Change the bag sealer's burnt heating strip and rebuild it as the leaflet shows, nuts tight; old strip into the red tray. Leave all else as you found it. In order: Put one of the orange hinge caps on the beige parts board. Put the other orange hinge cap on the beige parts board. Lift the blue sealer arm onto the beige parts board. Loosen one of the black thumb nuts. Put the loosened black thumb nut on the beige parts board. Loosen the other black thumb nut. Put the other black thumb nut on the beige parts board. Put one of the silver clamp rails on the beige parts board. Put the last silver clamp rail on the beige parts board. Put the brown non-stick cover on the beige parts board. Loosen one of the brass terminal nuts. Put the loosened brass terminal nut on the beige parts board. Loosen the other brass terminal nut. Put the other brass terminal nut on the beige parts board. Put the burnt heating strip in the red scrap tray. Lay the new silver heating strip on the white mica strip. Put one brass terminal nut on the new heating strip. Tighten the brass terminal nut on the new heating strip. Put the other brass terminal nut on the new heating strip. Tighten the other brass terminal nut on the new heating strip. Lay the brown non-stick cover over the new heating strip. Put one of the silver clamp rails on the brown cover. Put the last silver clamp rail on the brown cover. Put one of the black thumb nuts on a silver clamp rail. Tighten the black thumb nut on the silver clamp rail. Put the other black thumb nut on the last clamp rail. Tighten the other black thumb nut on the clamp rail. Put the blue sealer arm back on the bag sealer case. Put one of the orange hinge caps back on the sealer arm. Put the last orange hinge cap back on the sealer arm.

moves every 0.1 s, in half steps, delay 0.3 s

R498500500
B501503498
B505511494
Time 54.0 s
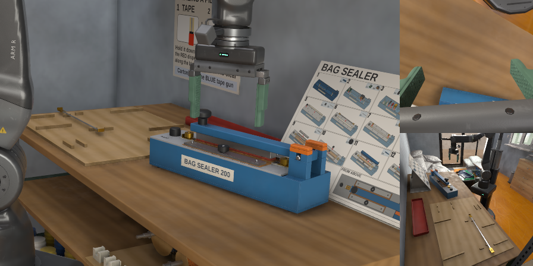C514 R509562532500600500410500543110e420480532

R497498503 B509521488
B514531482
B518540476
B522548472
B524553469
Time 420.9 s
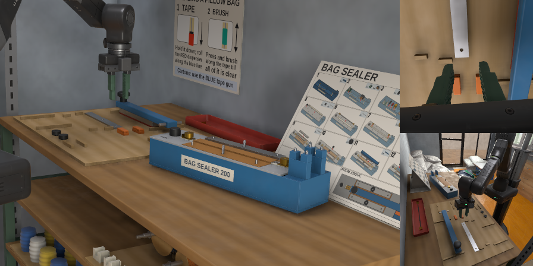C514 R439593727500600500583500556032e398479663

R468524539
R483516521
hold
hold
hold
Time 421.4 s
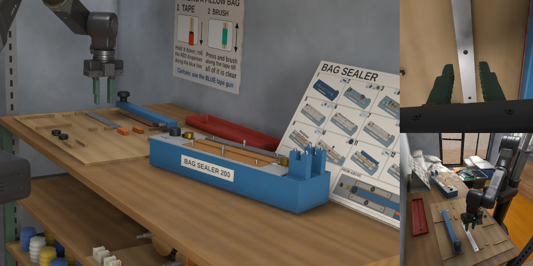C514 R426600743500600500584500554032e391489674

hold
hold
hold
R503498495
hold
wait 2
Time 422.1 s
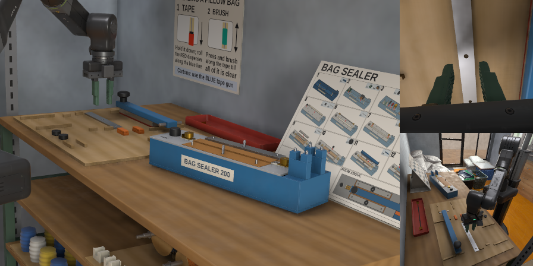C514 R426600743500600500584500554032e391489675

R499518496
R499536496
R500544498
R498542499500502500500
R499534496
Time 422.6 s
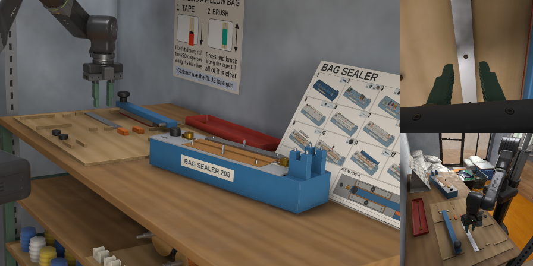C514 R426603743500600500584500554032e392490675

R500522498
R501510498
hold
hold
R500498498500500500468
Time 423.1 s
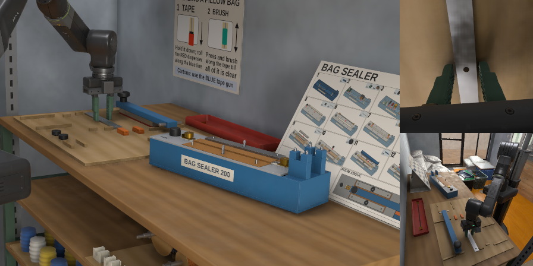C514 R426612743500600500585500553032e392496679

hold
hold
hold
hold
hold
hold
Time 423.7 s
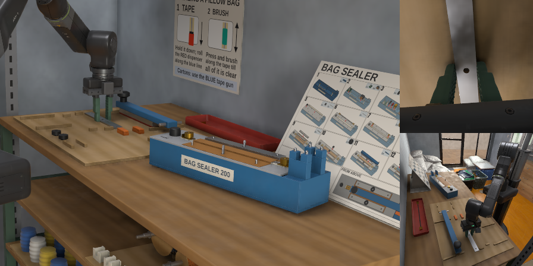C514 R426613743500600500585500553026e392496679

hold
R504478491
R510458481500498500500
R524446457
R539446433500498500500
R549452418500496500500
R552462411500496500500
R554468410500496500500
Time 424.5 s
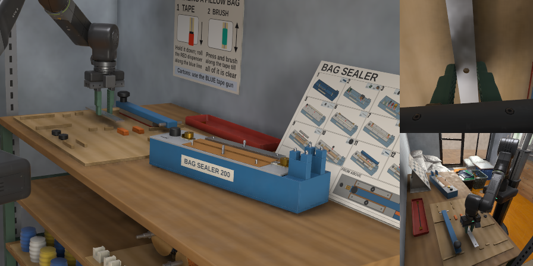C514 R429606739500600500584500554026e393490674

R555470408500496500500
R555474408498496500500
R555478408498496499500
R555480408500496498500
R555480406500496500500
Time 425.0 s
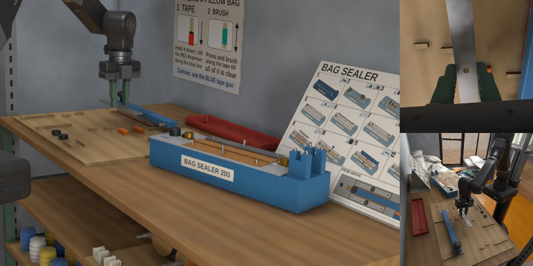C514 R444595715500600501582500557026e400476659

R555482406500496500500
R555484408498494500500
R555484408
R555486408500496498500
R555486406500496498500
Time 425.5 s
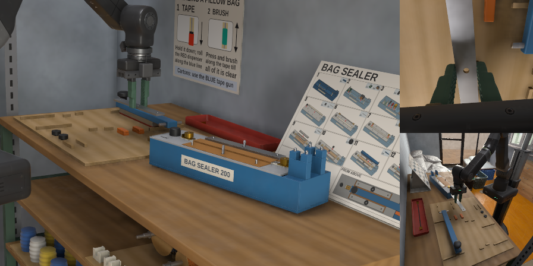C514 R459590689500600501580500560026e407469644

R555488406500496500500
R555488408500496500500
R555490408498496499500
R555492406498496499500
R553492406500496500500
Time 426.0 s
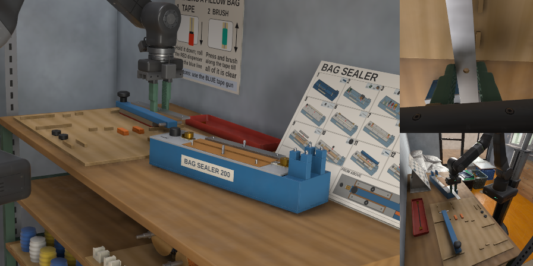C514 R475587663500600501577500564026e415465631

R553492408500496500500
R555494408500496498500
R555496408500496498500
R553496408498496500500
R553498406498496500500
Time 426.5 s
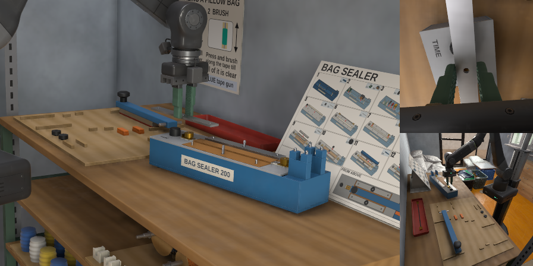C514 R491585637499600501574500567026e423465620

R553502408500494498500
R546506419
R537512433500498498500
R523518459
R509520485
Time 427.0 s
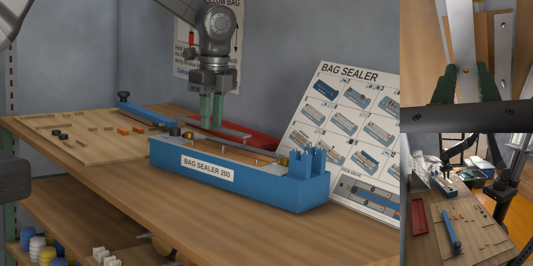C514 R506585611500600500571500570026e433469608

R500512498498500500500
hold
hold
hold
hold
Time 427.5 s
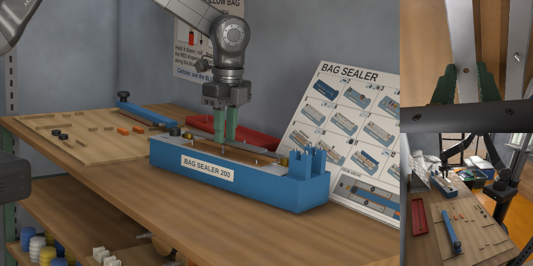C514 R512589602500600500570500571026e439473604

hold
R494498501
hold
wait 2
R498500500
R496504501
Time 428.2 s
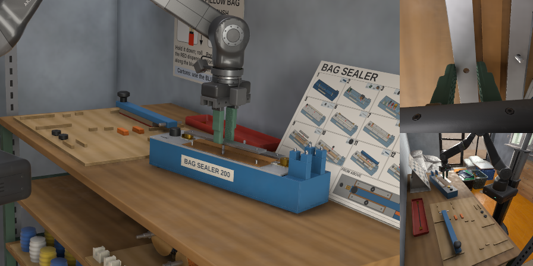C514 R512589602500600500570500571026e439473605

R496506501
R498508500
R498508500
R498508500
R498508500
R498508499
